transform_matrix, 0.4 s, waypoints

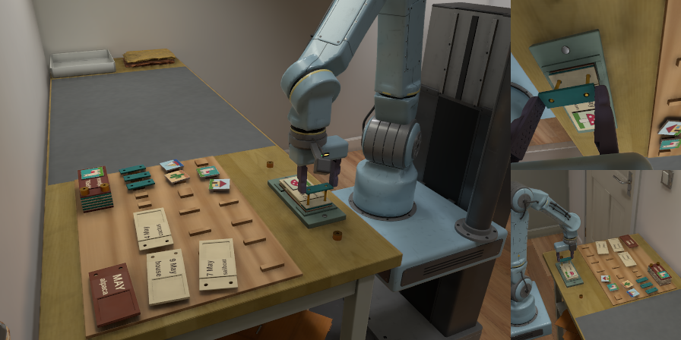R 355 120 848, 1 1 -100, 100 0 1, 58. Camera 714 749 1247, -34 -83 -45, -92 38 -1
matrix: 0.000 1.000 0.008 0.355 1.000 0.000 0.006 0.120 0.006 0.008 -1.000 0.848; gripper: 0.058

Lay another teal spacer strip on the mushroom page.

matrix: -0.001 1.000 0.008 0.355 1.000 0.001 0.006 0.120 0.006 0.008 -1.000 0.841; gripper: 0.054
